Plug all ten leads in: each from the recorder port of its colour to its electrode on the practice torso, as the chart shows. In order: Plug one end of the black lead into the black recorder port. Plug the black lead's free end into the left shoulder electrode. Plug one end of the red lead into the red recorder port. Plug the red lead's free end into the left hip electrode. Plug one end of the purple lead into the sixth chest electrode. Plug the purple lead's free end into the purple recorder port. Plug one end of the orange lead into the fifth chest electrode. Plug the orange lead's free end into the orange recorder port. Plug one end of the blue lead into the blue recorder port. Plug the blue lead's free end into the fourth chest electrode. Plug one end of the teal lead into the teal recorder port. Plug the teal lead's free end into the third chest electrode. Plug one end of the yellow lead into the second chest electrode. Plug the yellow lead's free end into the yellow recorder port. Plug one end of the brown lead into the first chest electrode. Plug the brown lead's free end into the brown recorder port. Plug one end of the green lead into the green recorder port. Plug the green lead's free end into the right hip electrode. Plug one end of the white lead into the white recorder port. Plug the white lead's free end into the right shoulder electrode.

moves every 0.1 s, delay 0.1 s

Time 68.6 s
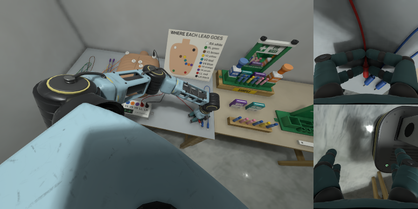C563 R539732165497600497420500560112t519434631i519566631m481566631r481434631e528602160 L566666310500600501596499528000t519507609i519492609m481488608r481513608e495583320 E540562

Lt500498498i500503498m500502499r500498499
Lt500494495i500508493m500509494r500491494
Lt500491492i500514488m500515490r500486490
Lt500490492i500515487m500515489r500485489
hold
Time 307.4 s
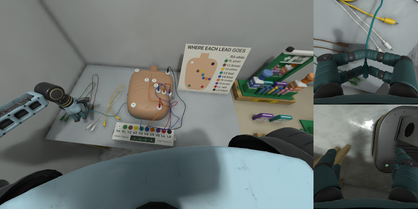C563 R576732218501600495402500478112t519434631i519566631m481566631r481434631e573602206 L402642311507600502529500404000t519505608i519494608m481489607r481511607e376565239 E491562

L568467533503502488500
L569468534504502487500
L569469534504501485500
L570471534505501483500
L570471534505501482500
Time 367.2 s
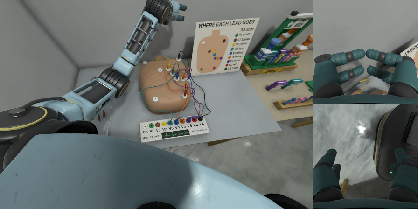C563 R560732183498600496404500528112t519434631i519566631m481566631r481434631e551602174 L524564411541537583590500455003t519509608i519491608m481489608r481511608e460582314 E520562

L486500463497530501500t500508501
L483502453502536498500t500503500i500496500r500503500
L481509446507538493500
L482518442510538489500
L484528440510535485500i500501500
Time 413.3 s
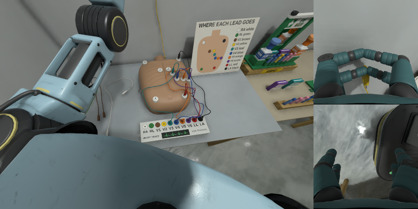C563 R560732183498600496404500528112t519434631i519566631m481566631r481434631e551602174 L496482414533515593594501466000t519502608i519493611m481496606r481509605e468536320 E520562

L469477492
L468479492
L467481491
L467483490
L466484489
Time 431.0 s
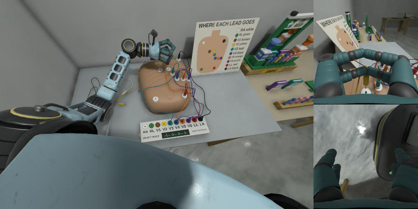C563 R560732183498600496404500528112t519434631i519566631m481566631r481434631e551602174 L524588366599510505505500400000t519502608i519493611m481496606r481509605e439602296 E520562

hold
hold
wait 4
L499498499
hold
hold
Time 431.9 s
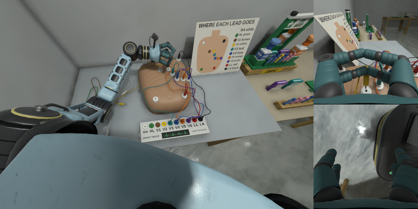C563 R560732183498600496404500528112t519434631i519566631m481566631r481434631e551602174 L525590366599511505505500400000t519502608i519493611m481496606r481509605e440603296 E520562

L499499499
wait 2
L498502499500500495500
L496504498501500491500
L495507498501500487500
L494508498501500485500
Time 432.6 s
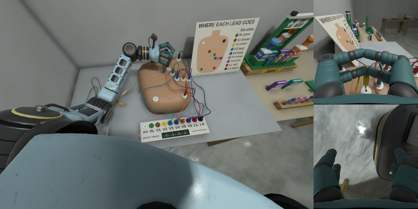C563 R560732183498600496404500528112t519434631i519566631m481566631r481434631e551602174 L524590366600507505505500400000t519502608i519493611m481496606r481509605e440603295 E520562

L495508498501500485500
L495507498501500487500
L497504498501500491500
hold
hold
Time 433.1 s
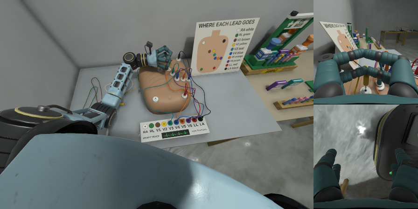C563 R560732183498600496404500528112t519434631i519566631m481566631r481434631e551602174 L522593366599490505505500400000t519502608i519493611m481496606r481509605e444606291 E520562

hold
hold
hold
L500502500
L500503500
L500505500
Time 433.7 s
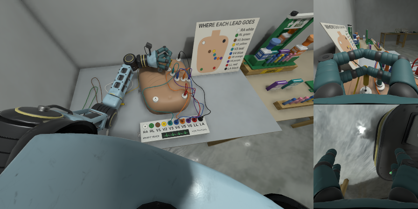C563 R560732183498600496404500528112t519434631i519566631m481566631r481434631e551602174 L522593366599488505505500400000t519502608i519493611m481496606r481509605e444607290 E520562

L500505499
L500505499
L499504499
L499503499
hold
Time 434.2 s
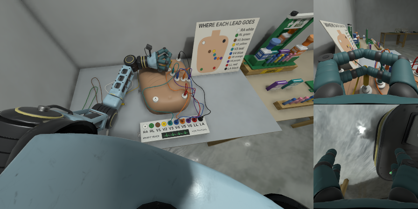C563 R560732183498600496404500528112t519434631i519566631m481566631r481434631e551602174 L522595366599488505505500400000t519502608i519493611m481496606r481509605e445607290 E520562

hold
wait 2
L499501500500500502500
L498501501500501503500
L498501501499501504500
L497501501
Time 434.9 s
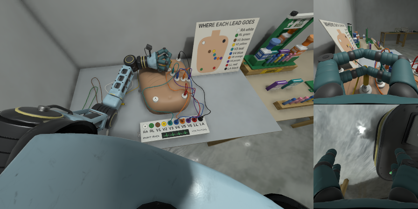C563 R560732183498600496404500528112t519434631i519566631m481566631r481434631e551602175 L522595366599489505505500400000t519502608i519493611m481496606r481509606e444607291 E520562

L498501501500500503500
L498502501500500502500m500515484
L498503500
L498505500
L498507500
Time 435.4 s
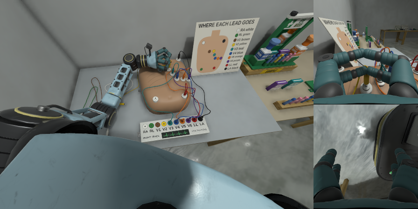C563 R560732183498600496404500528112t519434631i519566631m481566631r481434631e551602175 L521596366600492504504500400000t519502608i519493611m481496606r481509606e443606292 E520562

L498508501
L499508501
L499509500
L499511501
L499511501
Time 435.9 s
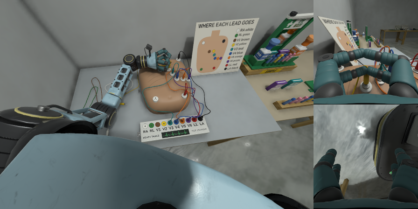C562 R560732184498600496404500528112t519434631i519566631m481566631r481434631e551602175 L521597367600492504504500400000t519502608i519493611m481496607r481509606e443606292 E520562

hold
hold
L500501502
hold
hold
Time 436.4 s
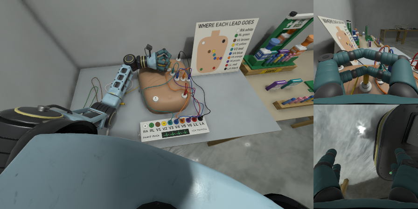C562 R560732184498600496404500528112t519434631i519566631m481566631r481434631e551602176 L521597367600493504504500400000t519502608i519493611m481496607r481509606e443606292 E520562

hold
hold
hold
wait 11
L500502500500500503500
L500502500500499506500
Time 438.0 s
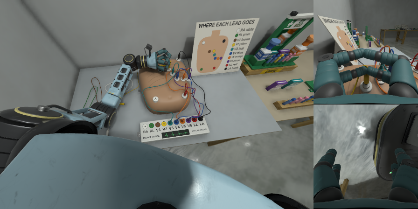C563 R560732183498600496404500528112t519434631i519566631m481566631r481434631e551602175 L521597366600493504504500400000t519502608i519493611m481496607r481509606e443606292 E520562

L500502501500499509500
L500502501500499510500
L500502501500500509500
L500502501499500508500
hold
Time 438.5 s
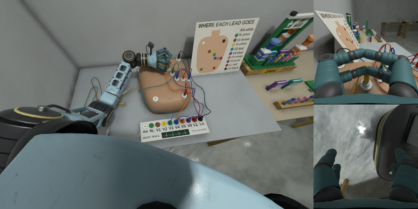C563 R560732183498600496404500528112t519434631i519566631m481566631r481434631e551602175 L522597366600503505505500400000t519502608i519493611m481496607r481509606e441605293 E520562

hold
L499502500
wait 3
L499503500
L499505500
L499506500
L498508500
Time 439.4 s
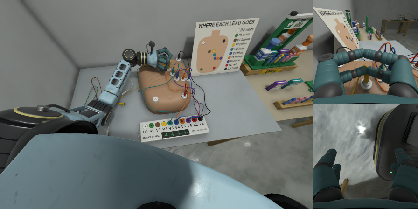C563 R560732183498600496404500528112t519434631i519566631m481566631r481434631e551602175 L522597367600506505505500400000t519502608i519493611m481496607r481509606e440605293 E520562

L498510500
L498511501
L499511501
hold
L499510501
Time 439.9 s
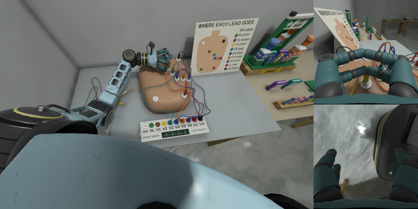C562 R560732184498600496404500528112t519434631i519566631m481566631r481434631e551602176 L522598367600506505505500400000t519502608i519493611m481496607r481509606e440605294 E520562

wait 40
L499507502
L498505502
L497505502
L495504501
L496504501500500500500
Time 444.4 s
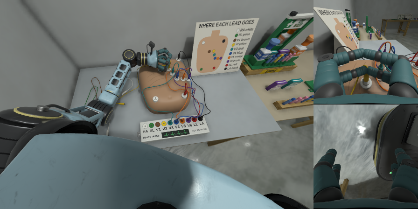C562 R560732183498600496404500528112t519434631i519566631m481566631r481434631e551602175 L522598367600507505505500400000t519502608i519493611m481496607r481509606e440605294 E520562

hold
hold
hold
hold
L498506500
L498508500
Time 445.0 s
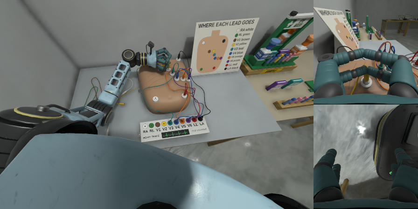C563 R560732183498600496404500528112t519434631i519566631m481566631r481434631e551602175 L521598367600506505505500400000t519502608i519493611m481496607r481509606e439605293 E520562

L498509501
L498511501
L498510501
L498509501
hold
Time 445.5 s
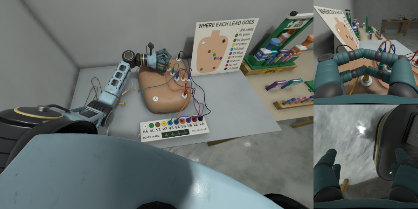C562 R560732183498600496404500528112t519434631i519566631m481566631r481434631e551602175 L521599367600506505505500400000t519502608i519493611m481496607r481509606e440605293 E520562

hold
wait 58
L498505501t500488489i500520478m500513486r500487488
L498502501t500500495i500508489m500503494r500495495
L498501501t500512500i500494497m500490501r500506502
Lt500513501i500489499m500487502r500509503
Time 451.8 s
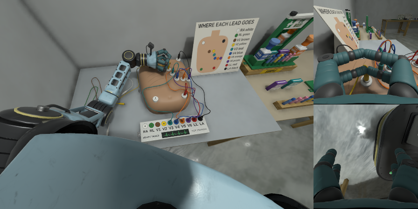C562 R560732183498600496404500528112t519434631i519566631m481566631r481434631e551602175 L521599367600507505505500400000t519503608i519493611m481495607r481509606e440605293 E520562

L495499500t500513502m500486503r500510503
L491498498i500492501m500492502r500507502
L485495498r500503501
L482491498
L485478499500500501500
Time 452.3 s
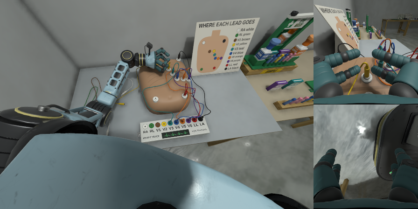C563 R560732183498600496404500528112t519434631i519566631m481566631r481434631e551602174 L518599366600507505505500400019t519518609i519483609m481482609r481518609e438605292 E520562

L490468498500500503500
L490468497500500509500
L486476495499500517500
L479486494499501525500
L475493495498501530500
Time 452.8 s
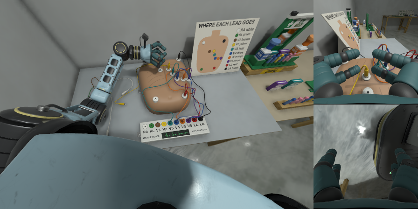C563 R560732183498600496404500528112t519434631i519566631m481566631r481434631e551602174 L513590366599515505505500400020t519518609i519482609m481482609r481519609e432603294 E520562

L478501496498500528500
L485507498498500524500
L493510499499500517500
L497510499
L499507499500500505500
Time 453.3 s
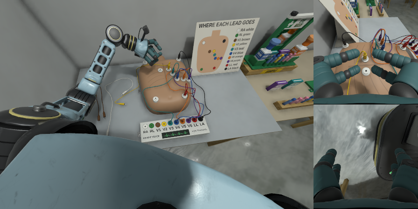C563 R560732183498600496404500528112t519434631i519566631m481566631r481434631e551602174 L506590364588547504505500400020t519518609i519482609m481482609r481519609e424595300 E520562

hold
hold
hold
hold
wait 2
B501496506
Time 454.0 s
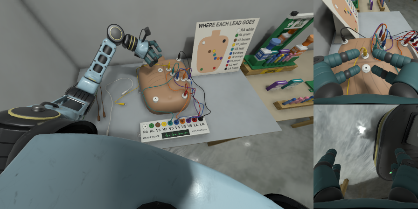C563 R560732183498600496404500528112t519434631i519566631m481566631r481434631e551602174 L506592364586550504505500400020t519518609i519482609m481482609r481519609e424594301 E520562

B502488517
B503479530
B504470541
B506463552
B507456561
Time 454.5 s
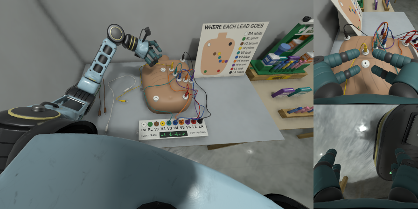C563 R561732183499600496404500528112t519434631i519566631m481566631r481434631e549602174 L506592364586550504505500400020t519518609i519482609m481482609r481519609e424594302 E520562

B508451569
B510447575
B511445579
B511444580
B511444580
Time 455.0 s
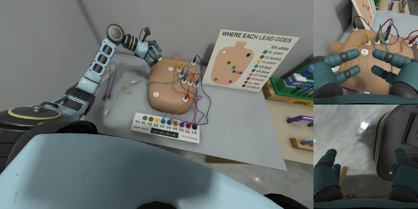C563 R560732183498600496404500528112t519434631i519566631m481566631r481434631e547602174 L506592364586550504505500400020t519518609i519482609m481482609r481519609e423594304 E520562

B510445578
B509448574
B508452567
B508458560
B506465550
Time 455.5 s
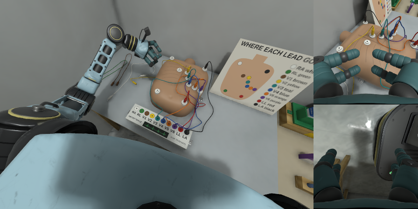C563 R560732183498600496404500528112t519434631i519566631m481566631r481434631e548602174 L506592364586550504505500400020t519518609i519482609m481482609r481519609e423594303 E520562

B504472539
B503480527
B502489515
hold
hold
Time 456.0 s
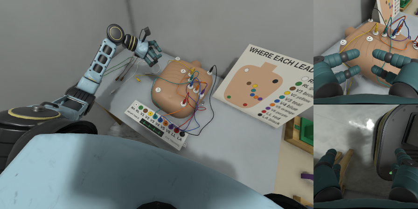C563 R560732183498600496404499528112t519434631i519566631m481566631r481434631e550602175 L506592364586551504505500400020t519518609i519482609m481482609r481519609e423594301 E520562

hold
hold
hold
L501499499500495501500
L500499498500490503500
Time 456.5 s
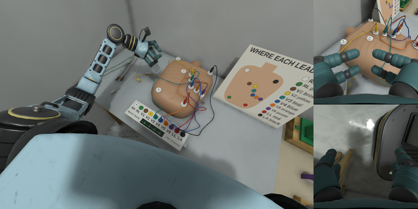C563 R560732183498600496404500528112t519434631i519566631m481566631r481434631e551602174 L506592364586550504505500400020t519518609i519482609m481482609r481519609e423594301 E520562

L500499498499482508500
L500499497497476512500
L497498498495470517500
L491497499493467520500
L477496501491465521500
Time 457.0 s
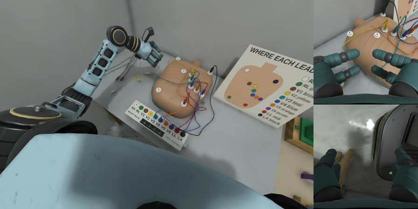C563 R560732183498600496404500528112t519434631i519566631m481566631r481434631e551602174 L505593364574562524532499405020t519518609i519482609m481482609r481519609e420594299 E520562

L462496503489463521500
L450497505487462520500
L444498507485461518500
L445501511484460515500
L448505514484460513500
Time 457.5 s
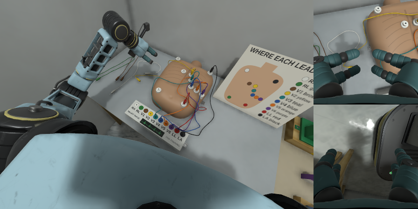C563 R560732183498600496404500528112t519434631i519566631m481566631r481434631e551602174 L489592367539583540573499432020t519518609i519482609m481482609r481519609e418588303 E520562

L454511516484459510500
L460516516484459508500e508490512
L466522515484458506500e507489511
L470526513484458504500e509492510
L477531509484457502500
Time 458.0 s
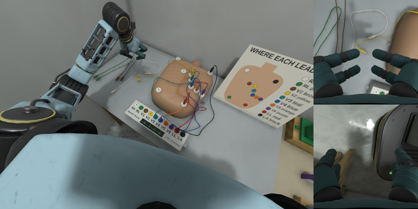C563 R560732183498600496404500528112t519434631i519566631m481566631r481434631e551602174 L472598373508594533598499479020t519518609i519482609m481482609r481519609e420584307 E520562

L483535506485457500500
L490541503485458499500
L495547502486458497500
L499554500487459496500
L500559500488462495500
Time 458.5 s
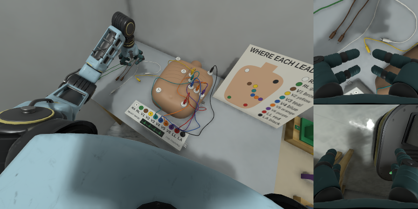C563 R560732183498600496404500528112t519434631i519566631m481566631r481434631e551602174 L466613375495599514594499535020t519518609i519482609m481482609r481519609e426585309 E520562

L500559499491469495500
L500555499494476496500
L501543498497485497500
L500531498
hold
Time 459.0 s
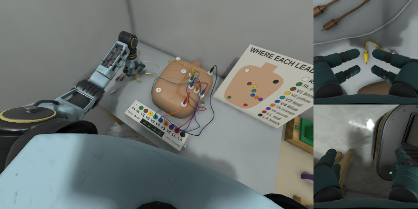C563 R560732183498600496404500528112t519434631i519566631m481566631r481434631e551602174 L466634375498600501575501566020t519518609i519482609m481482609r481519609e433591307 E520562

L500508499
L500503499
hold
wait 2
L500504499i500501500m500501500r500499500
L500509499500500499500t500498499i500504498m500503498r500496498
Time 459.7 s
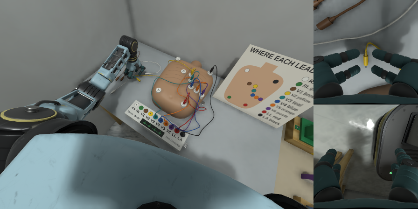C563 R560732183498600496404500528112t519434631i519566631m481566631r481434631e551602174 L466637375498600502574500567020t519518609i519482609m481482609r481519609e433592306 E520562

L501516499t500499500i500501500m500501500r500499500
L501520500t500498499i500504498m500504498r500496498
L501520500t500501501i500500501m500500501r500500501
L500518500t500499501i500499501
L500515499r500501501
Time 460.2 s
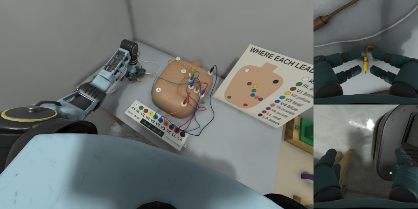C563 R560732183498600496404500528112t519434631i519566631m481566631r481434631e551602174 L466642375499600501574500567016t519517608i519485608m481485608r481516608e434593305 E520562

L500513499t500499500
hold
hold
L499506498t500496501i500505500m500505500r500495500
L499506499499499500500
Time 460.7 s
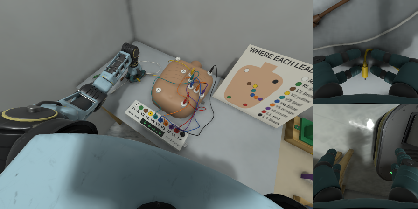C563 R560732183498600496404500528112t519434631i519566631m481566631r481434631e551602175 L466646375499600502574499567016t519516608i519484609m481484609r481516609e435594305 E520562

Lt500501501i500505500
Li500505500m500499501
Li500505500r500501500
Li500505501r500501501
Li500505500r500501501
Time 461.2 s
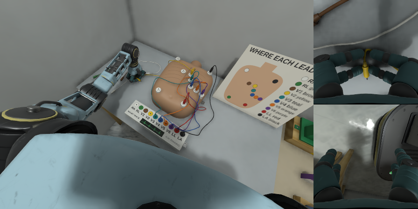C563 R560732183498600496404500528112t519434631i519566631m481566631r481434631e551602175 L466646376500600502573499568008t519514607i519491609m481487608r481513608e435594305 E520562

L499505499i500505500
Li500505500
Li500505500
Li500505500
Lt500498499i500505496m500505497r500495497
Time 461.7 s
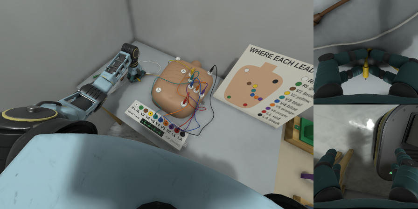C563 R560732183498600496404500528112t519434631i519566631m481566631r481434631e551602175 L466646375500600502573499568003t519515607i519496609m481487608r481513608e435594305 E520562

Lt500494497i500509491m500511493r500489493
Lt500490494i500513487m500515489r500485489
Lt500491495
Li500510492r500486490
Lt500492496
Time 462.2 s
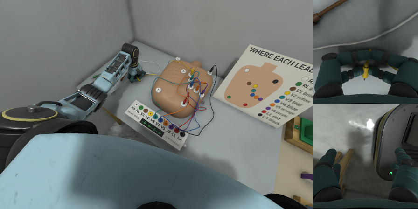C563 R560732183498600496404500528112t519434631i519566631m481566631r481434631e551602175 L466646375499600502573499568000t519513606i519501605m481490606r481511607e435594305 E520562

hold
Lm500513491
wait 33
L499502499
L499494498
L501483498500501501500r500486490
L505466496503505503500t500492495i500510492m500514490
